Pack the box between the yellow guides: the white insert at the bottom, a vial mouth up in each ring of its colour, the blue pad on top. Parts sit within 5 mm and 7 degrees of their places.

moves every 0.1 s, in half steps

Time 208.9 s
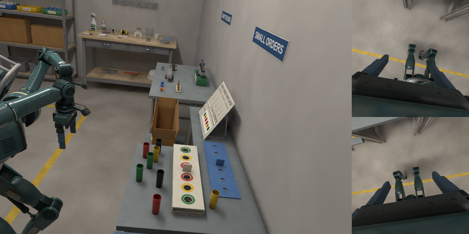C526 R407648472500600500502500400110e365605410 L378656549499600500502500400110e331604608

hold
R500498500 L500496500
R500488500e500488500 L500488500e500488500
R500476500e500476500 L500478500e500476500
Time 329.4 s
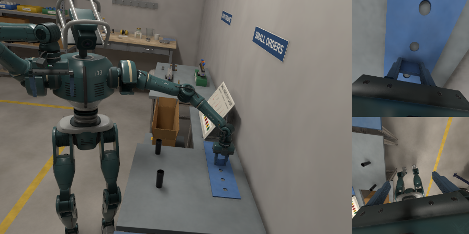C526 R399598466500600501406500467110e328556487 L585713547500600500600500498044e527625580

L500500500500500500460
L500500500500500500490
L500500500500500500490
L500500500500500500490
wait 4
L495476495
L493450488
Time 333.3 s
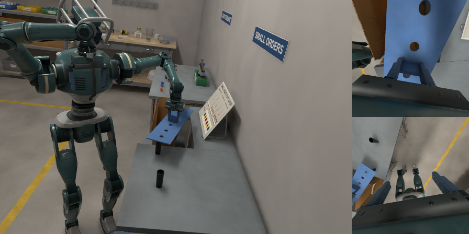C526 R422598495500600500420500441110e348556493 L515684607500600499595500469043e490606674

B496505515
B490510531
L503500505500500500500 B483515549
L500500506 B478519560
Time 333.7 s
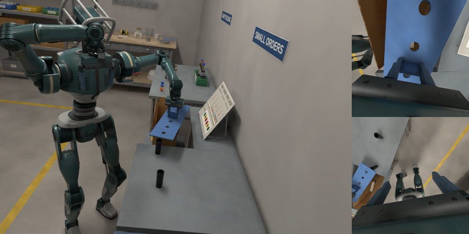C526 R429599500500600501424500436110e358556495 L514684619500600500597500475043e483606688

L499500502 B477521564
B478519561
B482516552
B487512538
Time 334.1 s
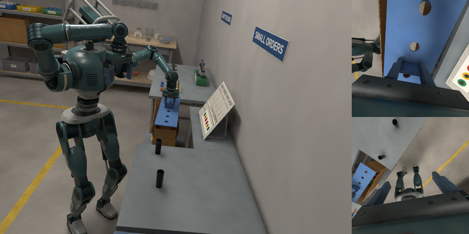C526 R446598523499600500437500423110e376556504 L508684655500600500600500493043e465606717

B493506520
hold
hold
hold
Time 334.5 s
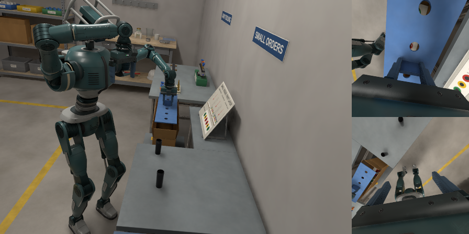C526 R449598530500600500441500419110e379556506 L504684665500600500600500498043e461606722

hold
hold
hold
hold
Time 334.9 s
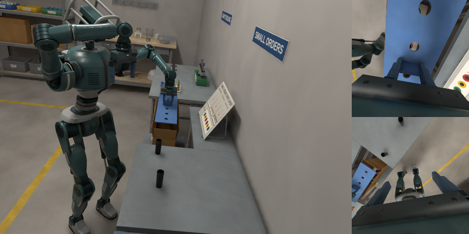C526 R449598529500600500441500419110e379556506 L504684665500600500600500498043e461606721

hold
L499502502
L498516508
L498536514500498500500
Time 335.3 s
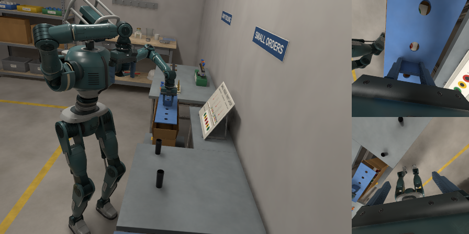C526 R449599529500600500441500419110e379556506 L504685665500600500600500498043e461606721

L499558510
L499574504
L500580500
L501578498
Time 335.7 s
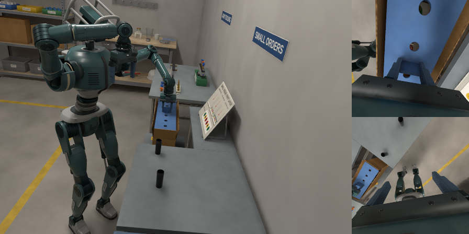C526 R449599529500600500441500419110e379556506 L504700667500600500600500499043e466607719

L501566498
L500554500
L500548500
L500550500
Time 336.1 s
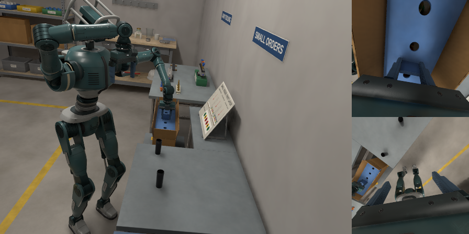C526 R449598529500600500441500419110e379556506 L504713667500600500600500499043e472610715

L500562500
L500576500
L502588499
L502594499
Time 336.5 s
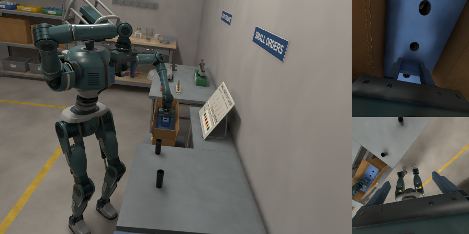C526 R449598529500600500441500419110e379556506 L504727667500600500600500499043e480617709

L501596498e543550450
L500596500
L502592499
L498588499
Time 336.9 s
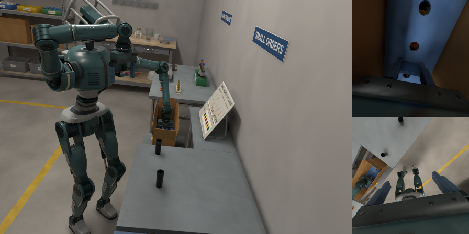C526 R449598529500600500441500419110e379556506 L504748667500600500600500499043e488629698

L500568500
L500548500
L500530500
L500520500
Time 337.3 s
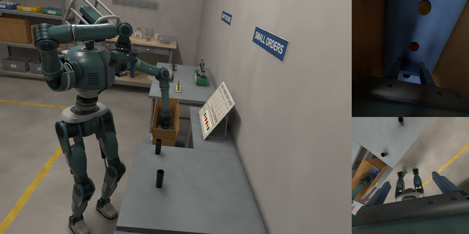C526 R449598529500600500441500419110e379556506 L504762667500600500600500499043e490637691

L502510501500498500500
hold
hold
L500504500500500500515
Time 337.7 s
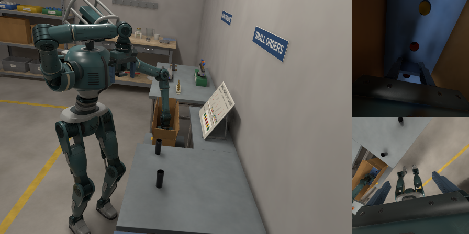C526 R449599529500600500441500419110e379556506 L504763667500600500600500499043e490638691

hold
hold
L502500501501498498500
hold
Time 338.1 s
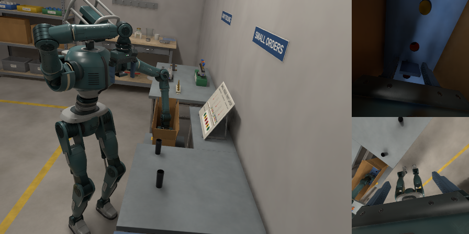C526 R449599529500600500441500419110e379556506 L504764667500600500600500499058e490639690

hold
L499474502
L499446502
L500416500
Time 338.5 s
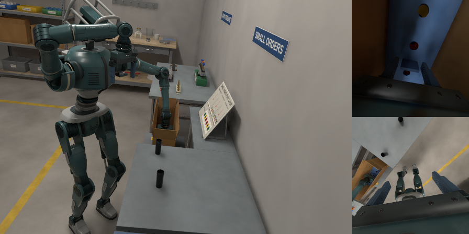C526 R449598529500600500441500419110e379556506 L504758667500600500600500499058e489634694

L500394500
L500382500
L498382501
L498382499
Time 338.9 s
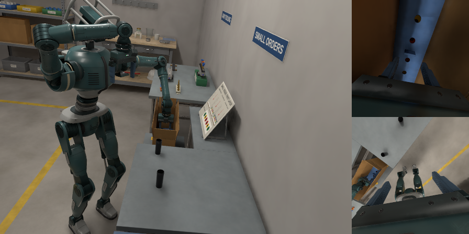C526 R449599529500600500441500419110e379556506 L504737667501600500600499499058e482619707

L498382499
L500380500
L498380501e441468542
L498382501
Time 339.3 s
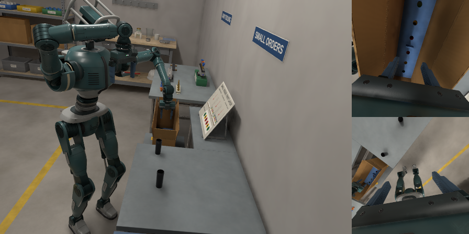C526 R449598529500600500441500419110e379556506 L504708667501600500600499500058e469609717

L498382499499502502500
L498384501
L498390501
L500414500
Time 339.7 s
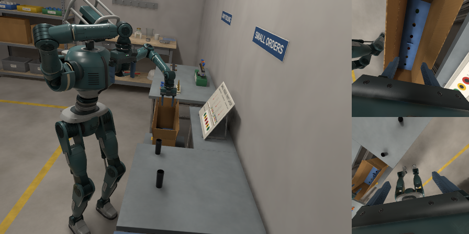C526 R449599529500600500441500419110e379556506 L504683667501600500600499499058e458605722

L500442500e489506503
L500470500
hold
hold
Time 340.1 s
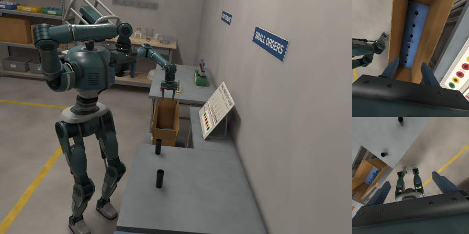C526 R449598529500600500441500419110e379556506 L504675667500600500600500499058e456606723

hold
hold
hold
hold
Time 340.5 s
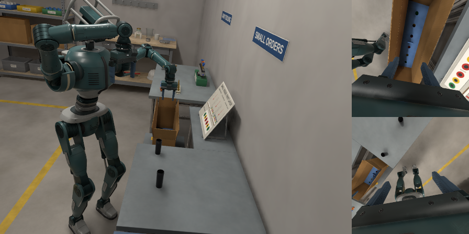C526 R449598529500600500441500419110e379556506 L504675667500600500600500499058e456606723

hold
hold
hold
hold
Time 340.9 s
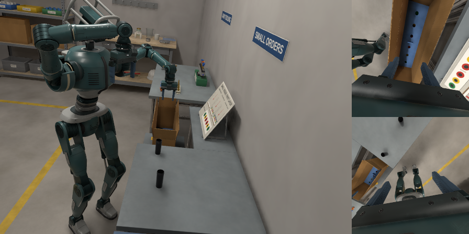C526 R449598529500600500441500419110e379556506 L504675667500600500600500499058e456606723

done
